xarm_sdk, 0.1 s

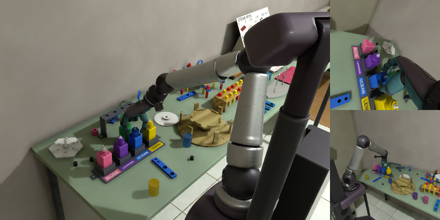R 532 -9 111, -1 0 -100, 71 70 -1, 37, tips 15 21 124, 24 73 125, 6 73 125, -10 40 63, -22 40 55. Base. Camera -188 667 880, 53 -63 -56, -74 -67 5
arm.set_servo_cartesian([531.5, -8.8, 111.1, -179.6, -0.3, 134.6])
arm.set_gripper_position(331)
arm.move_thumb(14.7, 20.7, 124.1)
arm.move_index(24.2, 73.1, 125.5)
arm.move_middle(6.3, 72.9, 125.1)
arm.move_ring(-9.6, 39.7, 63.4)
arm.move_little(-21.9, 39.8, 55.3)
base.move(0.0, 0.0, 0.0)

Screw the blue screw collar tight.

arm.set_servo_cartesian([532.3, -9.6, 111.5, -180.1, -0.4, 164.5])
arm.set_gripper_position(333)
arm.move_thumb(14.9, 20.8, 124.1)
arm.move_index(24.3, 73.6, 125.5)
arm.move_middle(6.3, 73.5, 125.1)
arm.move_ring(-9.6, 39.6, 64.8)
arm.move_little(-22.0, 40.1, 57.7)
base.move(0.0, -0.1, 0.0)
